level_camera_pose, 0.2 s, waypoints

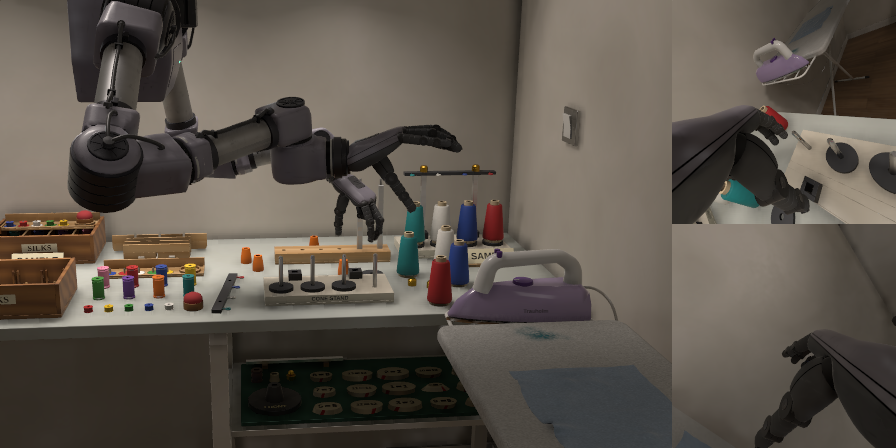R 155 285 1344, 82 57 -10, 58 -81 10, 96, tips 15 -12 123, 26 105 124, 5 106 125, -16 106 122, -40 102 103. L 51 559 1971, 1 100 0, -84 1 55, 81, tips 15 2 125, 25 -94 126, 5 -94 125, -11 -40 65, -27 -38 59. Base. Camera 704, 0 26 96, 100 -1 0
R539571586582557490558419510096t500500500i500500500m500500500r500500500l500500500 L513640743501600500416501555081t500500500i500500500m500500500r500500500l500500500 B500500500

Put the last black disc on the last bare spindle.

L518645754501600500413501549079t500499500r500500501
